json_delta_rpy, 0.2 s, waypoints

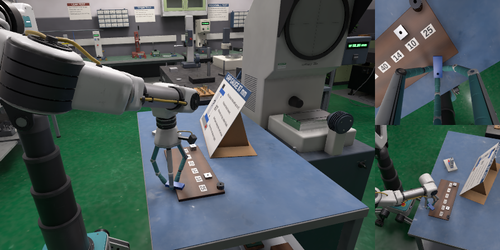R 464 -217 22, 1 0 -100, -89 -46 -1, 28, tips 0 -19 200, 17 11 199, -19 11 200. Base. Camera 422 -883 498, 14 91 -38, 99 -17 -3

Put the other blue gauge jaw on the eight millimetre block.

{"arm": {"position": {"x": -0.9, "y": -0.8, "z": -1.5}, "rotation": {"roll": -0.1, "pitch": 0.2, "yaw": 0.0}, "grip": 0.06, "thumb": {"thumb_x": 0.0, "thumb_y": 10.0, "thumb_z": -4.0}, "index": {"index_x": -18.0, "index_y": -11.0, "index_z": -6.0}, "middle": {"middle_x": 16.0, "middle_y": -9.0, "middle_z": -6.0}}}
